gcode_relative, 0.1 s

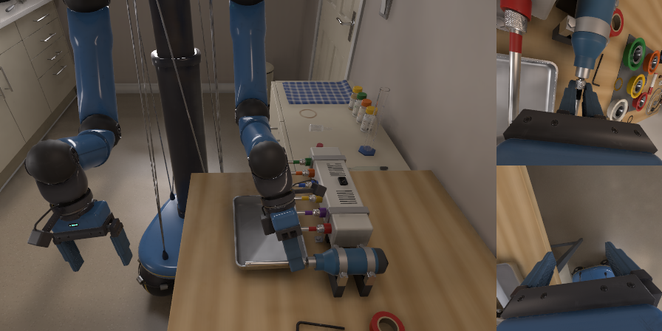R 652 -212 956, 22 13 -97, -21 -96 -18, 94. L 728 173 934, 51 17 -85, 86 -17 48, 17. Camera 1108 -27 1520, -76 19 -62, 23 97 1

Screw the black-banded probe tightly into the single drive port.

T1 G91 G1 X0.0 Y-0.1 Z0.0
T2 G91 G1 X0.3 Y-0.2 Z0.4 A0.9 B5.8 C0.1 S0.0
